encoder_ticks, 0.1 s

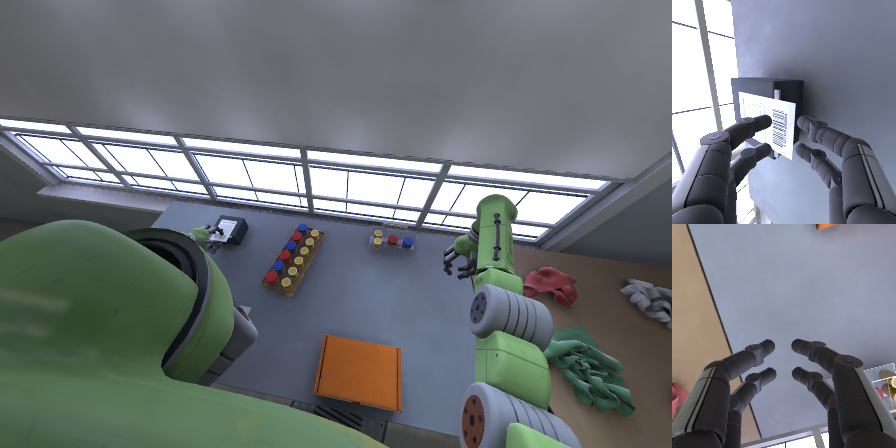R joints 0 27 47 17 47 -130 -43, 584 -192 975, -21 0 -98, 0 100 0, 18, tips 18 -17 147, 18 16 146, -18 17 146, -18 -17 146. L joints 72 26 25 23 58 -68 -56, 389 727 870, 61 16 -78, -75 -20 -63, 28, tips 19 22 146, 18 -22 147, -18 -22 147, -18 22 147. Torso joints 826. Base. Camera 102 34 1666, 56 25 -79, 41 -91 0
2044,2356,2582,2245,2582,572,1563,18,18,-17,147,18,16,146,-18,17,146,-18,-17,146,2872,2342,2337,2311,2703,1278,1416,28,19,22,146,18,-22,147,-18,-22,147,-18,22,147,826,0,0,2048

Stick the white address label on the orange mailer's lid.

2045,2355,2582,2245,2583,572,1563,18,18,-18,147,18,17,146,-18,17,147,-18,-18,146,2864,2377,2295,2295,2700,1308,1395,17,19,19,145,18,-15,145,-18,-17,145,-18,16,145,826,0,0,2048
